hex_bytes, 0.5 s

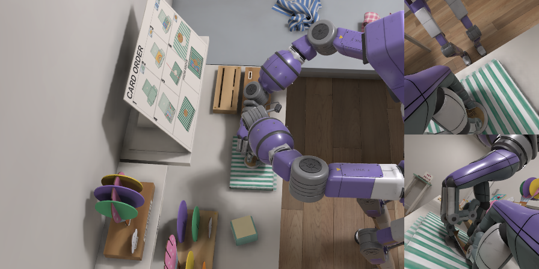R 14 1565 892, -17 77 -62, -21 -64 -74, 0, tips 21 44 80, 17 46 124, 6 44 74, -10 40 66. L 34 1552 872, -50 87 2, -86 -50 4, 7, tips 15 -31 124, 15 -63 126, 6 -44 74, -10 -40 66. Base. Camera 1596, -7 84 53, 100 9 0

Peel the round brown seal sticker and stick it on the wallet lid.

7F882E7B0800800800FFF8008008008008108088008008008008008007F3818805800800800EAD8008008007FE8107F9800800800800800800800800800
